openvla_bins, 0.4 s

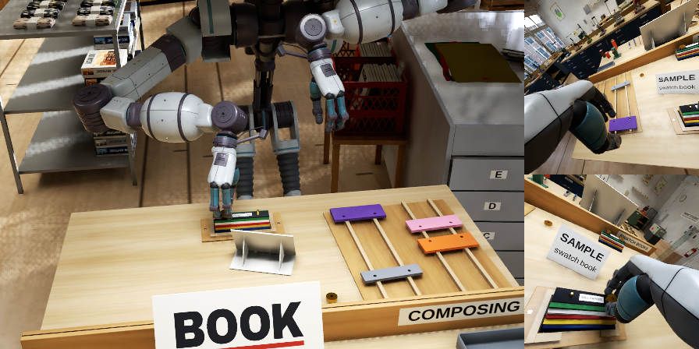R -98 96 1726, 2 89 45, -28 44 -85, 15, tips 20 43 152, 35 75 154, 9 80 154. L 176 -146 1747, 1 87 50, -49 -43 76, 38, tips 21 -29 153, 30 -87 155, 6 -87 155. Base. Camera 1022, -2 -86 -50

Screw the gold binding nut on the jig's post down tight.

129 128 128 128 128 128 45 121 107 135 130 142 132 128 141 132 128 128 128 128 128 128 83 128 128 128 128 128 128 128 128 128 128 128 128
